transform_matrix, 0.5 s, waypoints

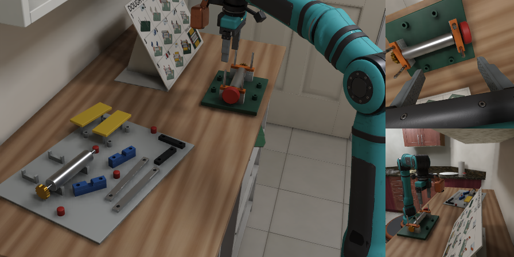R 643 -362 170, 0 0 -100, -13 99 0, 88. Camera 91 934 807, 38 -74 -55, -87 -49 6
matrix: -0.991 -0.131 -0.002 0.643 -0.131 0.991 -0.002 -0.362 0.002 -0.001 -1.000 0.170; gripper: 0.088

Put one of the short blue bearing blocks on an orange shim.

matrix: -0.999 0.048 0.003 0.679 0.048 0.999 0.002 -0.151 -0.003 0.003 -1.000 0.141
